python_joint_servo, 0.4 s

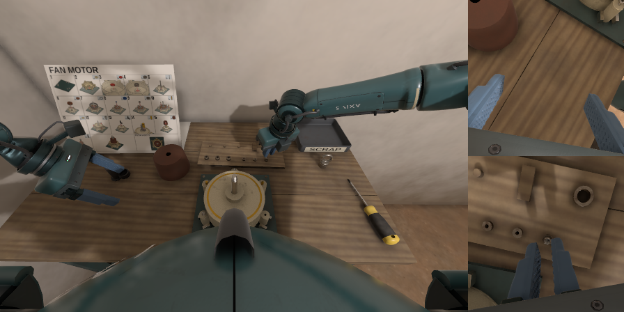R joints 102 30 -120 99 -93 55 47, 503 -116 62, 21 9 -97, 39 -92 0, 14. L joints 106 95 -112 128 -73 64 -45, 335 290 131, 14 -49 -86, -95 -30 2, 88. Torso joints 386. Base. Head 0 49. Camera 108 0 491, 66 0 -75, 0 -100 0
right.servo_j([1.785, 0.530, -2.101, 1.729, -1.630, 0.965, 0.817])
right.gripper.move(0.014)
left.servo_j([1.848, 1.653, -1.949, 2.230, -1.274, 1.114, -0.777])
left.gripper.move(0.088)
torso.move(0.386)
base.move(0.000, 0.000, 0.000)
head.move(0.001, 0.849)

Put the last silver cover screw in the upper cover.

right.servo_j([1.780, 0.530, -2.104, 1.729, -1.638, 0.958, 0.817])
